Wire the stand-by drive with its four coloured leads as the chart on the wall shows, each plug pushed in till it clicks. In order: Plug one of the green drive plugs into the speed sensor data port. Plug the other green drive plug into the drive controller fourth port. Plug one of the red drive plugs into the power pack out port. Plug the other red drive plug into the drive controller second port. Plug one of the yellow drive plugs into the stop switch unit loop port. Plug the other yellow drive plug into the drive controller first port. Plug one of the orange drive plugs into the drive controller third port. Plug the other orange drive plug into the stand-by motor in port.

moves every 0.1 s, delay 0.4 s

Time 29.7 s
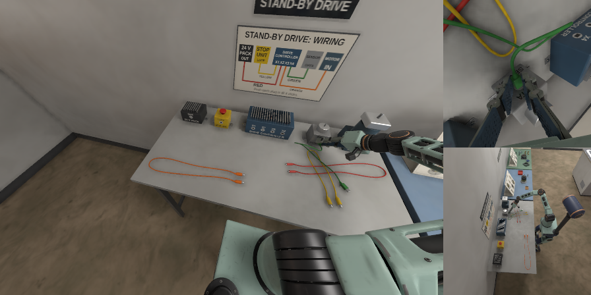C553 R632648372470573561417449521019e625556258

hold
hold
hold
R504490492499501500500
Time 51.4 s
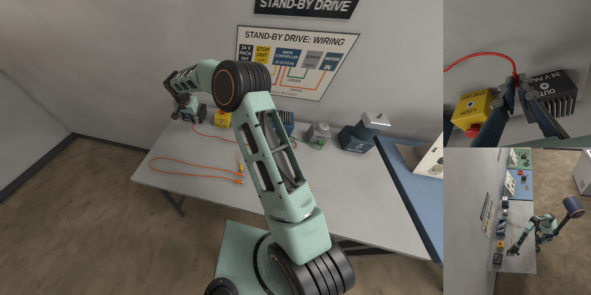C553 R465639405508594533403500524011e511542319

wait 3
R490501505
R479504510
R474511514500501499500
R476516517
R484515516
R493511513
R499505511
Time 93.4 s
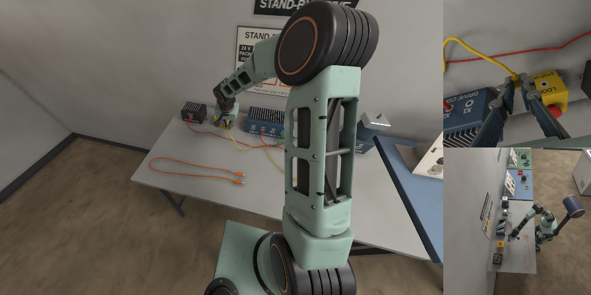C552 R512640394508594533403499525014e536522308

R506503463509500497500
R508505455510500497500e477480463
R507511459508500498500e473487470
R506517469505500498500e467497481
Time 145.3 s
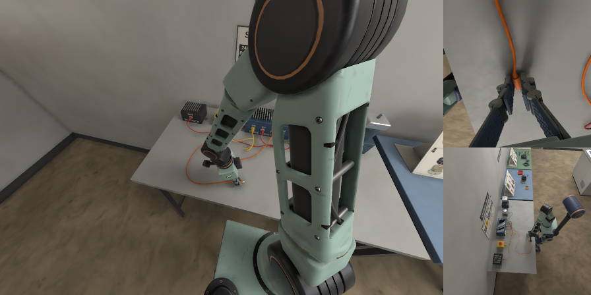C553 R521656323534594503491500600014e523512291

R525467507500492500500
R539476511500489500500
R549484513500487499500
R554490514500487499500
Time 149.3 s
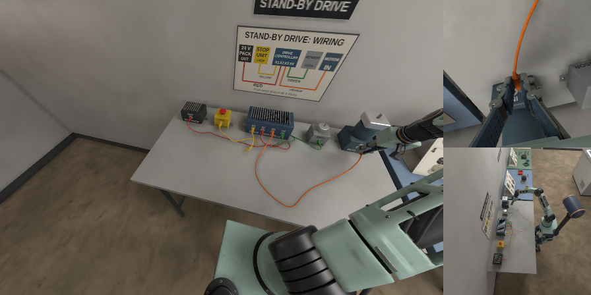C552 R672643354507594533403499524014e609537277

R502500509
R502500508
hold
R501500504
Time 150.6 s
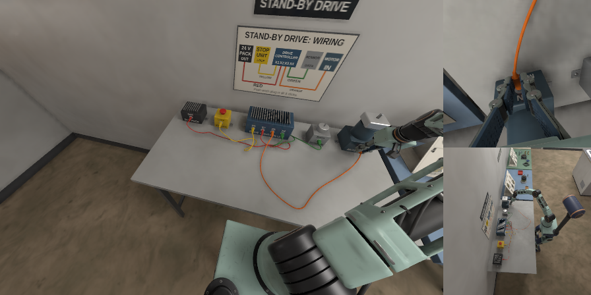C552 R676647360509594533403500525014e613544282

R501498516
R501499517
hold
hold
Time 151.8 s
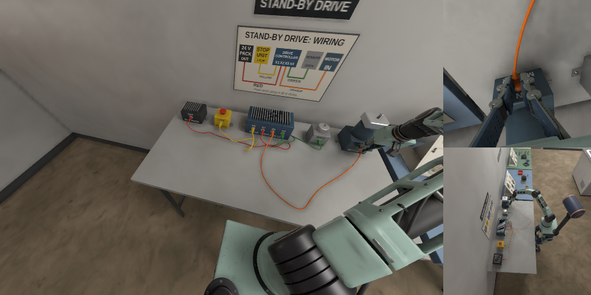C553 R677647361509594533403501525014e613545283

R498501498
hold
hold
R499501499499499501517
R499501501
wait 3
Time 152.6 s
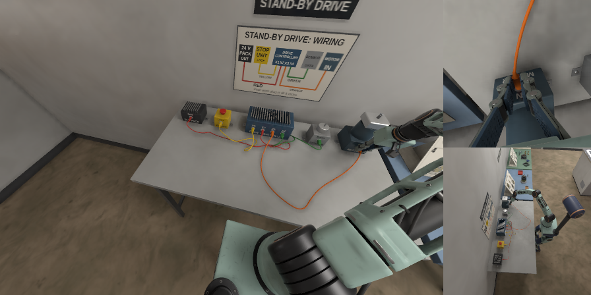C553 R677647361509594534403501525014e613545282

hold
hold
hold
hold
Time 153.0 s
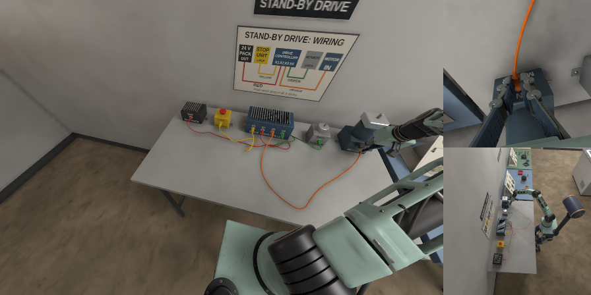C552 R677647361509594533403500524014e613545283

hold
R500489498
R499477494
R497468488e494481485
R496465483
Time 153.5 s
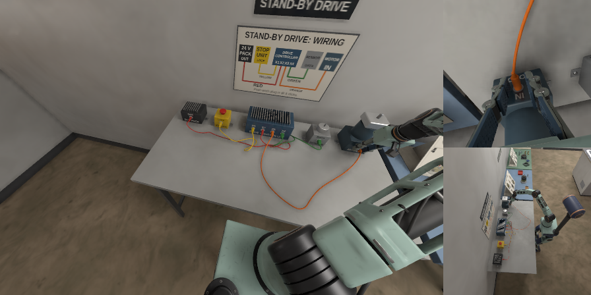C553 R676647361508594533403500524031e613545283

R495464475
R493465469
R492469468
R493473473
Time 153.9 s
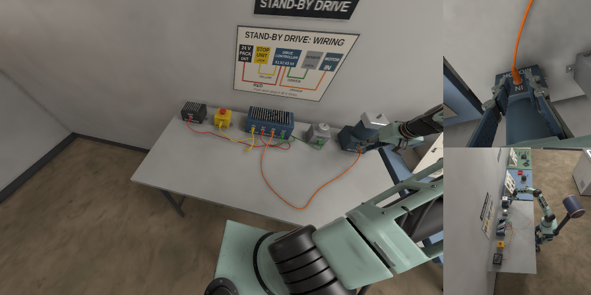C553 R676639359509594533403500524031e611540280

R495481481
R497489488
R499496495
R500499498
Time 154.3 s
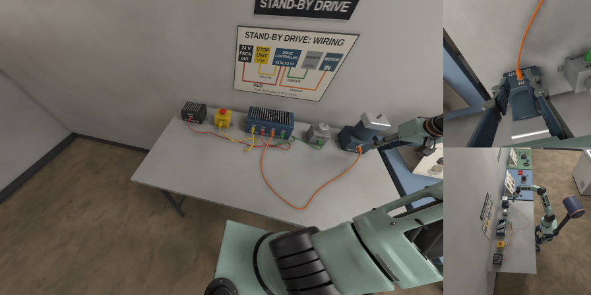C552 R673624347509594533403501524031e605528270

hold
hold
hold
hold
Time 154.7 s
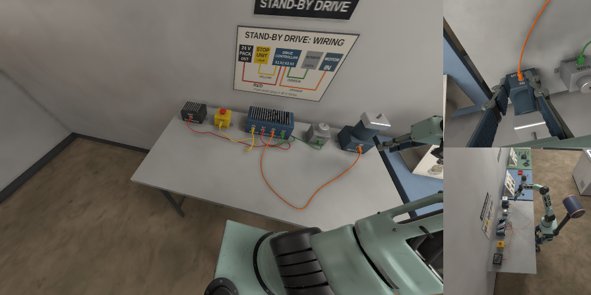C553 R671618341509594533403500524031e602524265

hold
hold
hold
hold
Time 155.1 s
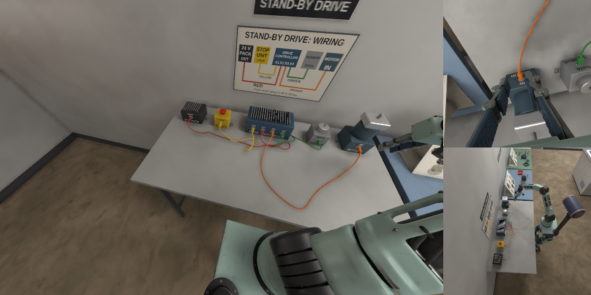C553 R671618341508594533403500524031e602524265

hold
hold
hold
hold
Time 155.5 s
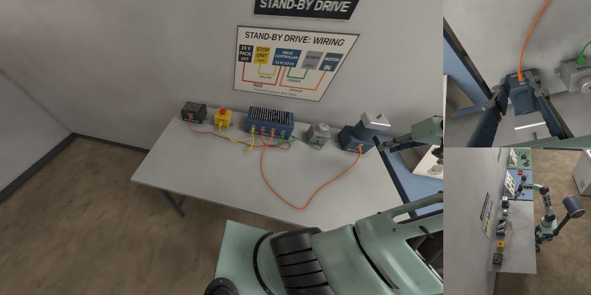C553 R671618341508594533403500524031e602524265

done
